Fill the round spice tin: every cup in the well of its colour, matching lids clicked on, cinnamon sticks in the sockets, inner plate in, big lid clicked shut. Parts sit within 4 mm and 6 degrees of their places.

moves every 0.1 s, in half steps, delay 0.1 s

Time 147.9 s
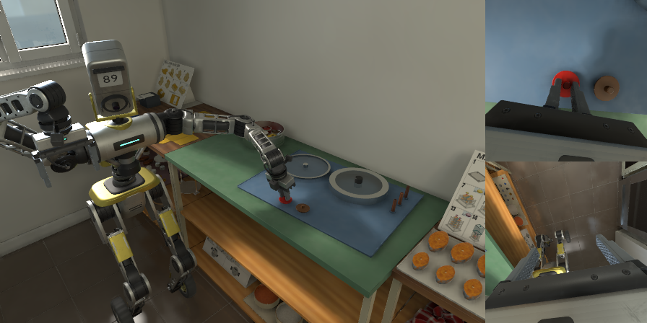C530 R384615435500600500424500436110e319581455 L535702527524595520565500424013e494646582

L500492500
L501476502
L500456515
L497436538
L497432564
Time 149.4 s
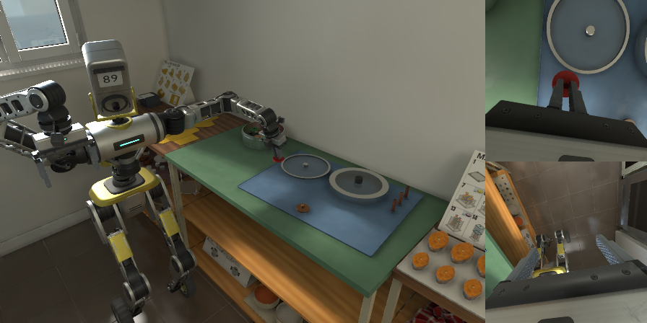C530 R384615435500600500424500436110e319581455 L532682580524595520565500424012e475633627

L494496609e435488551
L494496609e436488544
L494494609e439486536
L493494607e443488530
L493496607e444496528
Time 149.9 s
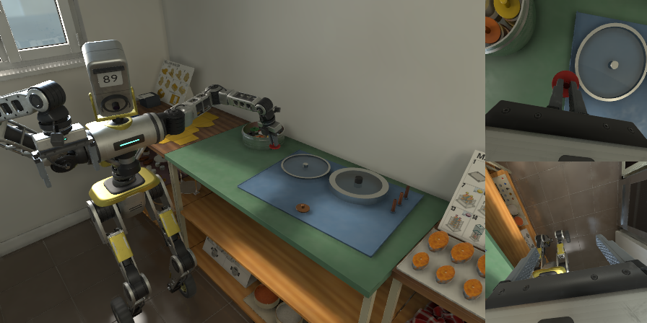C530 R384615434500600500423500436110e319581455 L530681607524595520565500424012e457628640

L494496609
L494496609
L493496607
L493496607
L494494609e475508508
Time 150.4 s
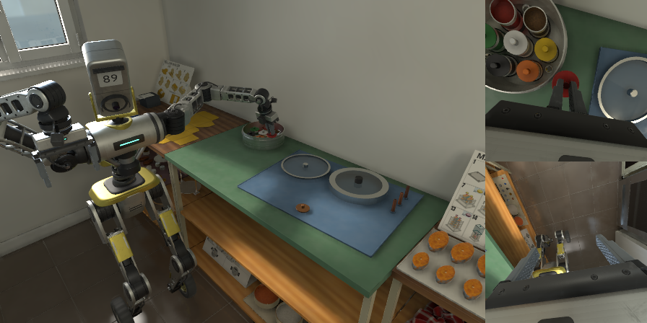C530 R384615435500600500424500436110e319581455 L528680636524595520565500424012e445627646

L494494609
L494496609
L493496607
L494498604
L494502598
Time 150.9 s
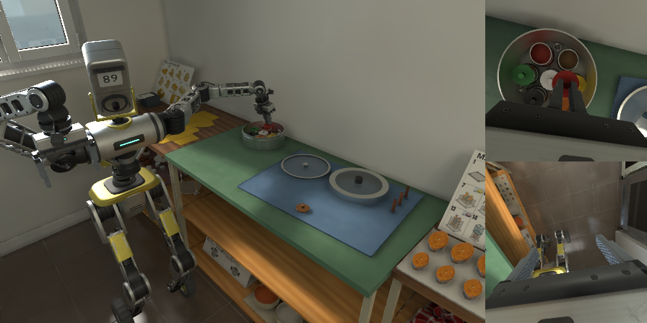C530 R384615434500600500424500436110e319581455 L526679669524595520565500424012e442628647

L495510580
L497518555e519516494
L500518530e514518496
L500512511
L501508502
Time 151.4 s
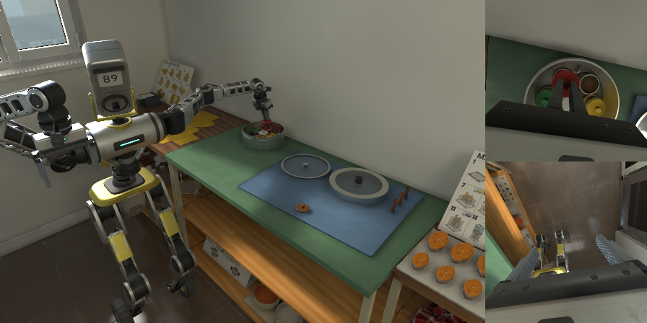C530 R384615435500600500424500436110e319581455 L525682688524595520565500424012e447632645

hold
L499500498
hold
hold
L500514500
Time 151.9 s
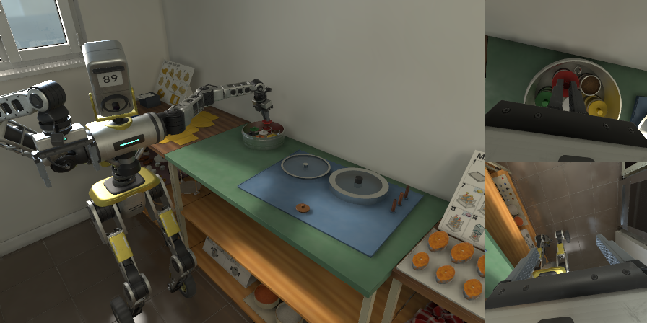C530 R384615435500600500424500436110e319581455 L525683688524595520565500424012e447632645

L501530502
L500540500
L500542500
L500534500
L500526500
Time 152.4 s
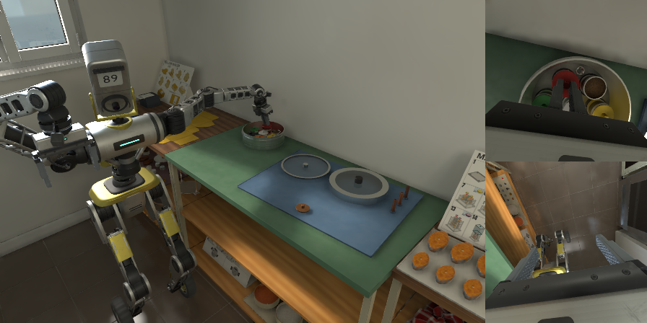C530 R384615435500600500424500436110e319581455 L525691688524595520565500424012e447635645

L500520500
L500520500
L500522500
hold
L502520499497502503500
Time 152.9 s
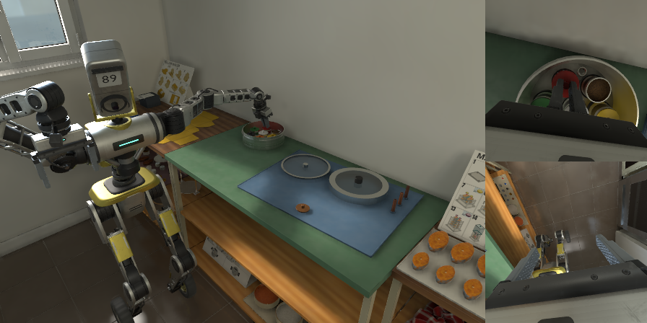C530 R384615434500600500424500436110e319581455 L525693688525594521565500424012e447636645

hold
hold
L502510499
L501502497497500503512
L501500497
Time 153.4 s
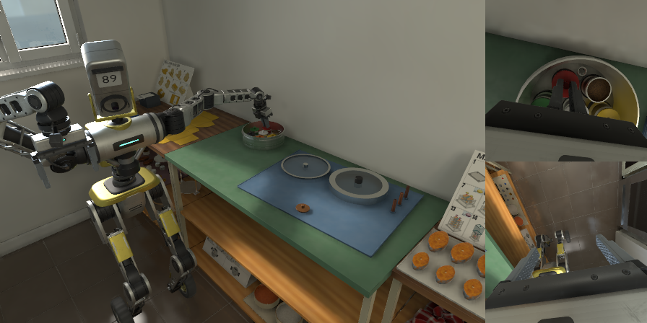C530 R384615434500600500423500436110e319581455 L525693688524595521564500423013e447636645

hold
hold
L500496500
L500482500
L500464496
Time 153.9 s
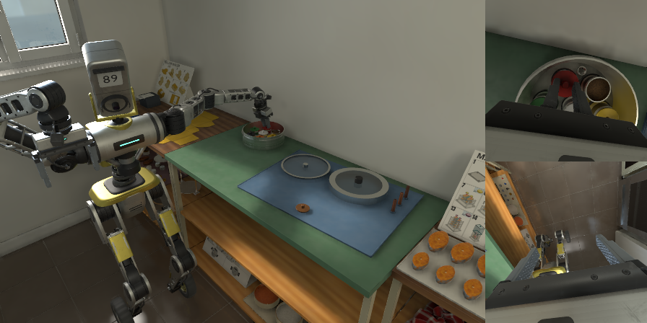C530 R384615434500600500424500436110e319581455 L525693688523595520564500423024e448636645

L503442475e491476504
L506428452e480472504
L510442426e480476504
L514468405e488482503
L516492393e494488500
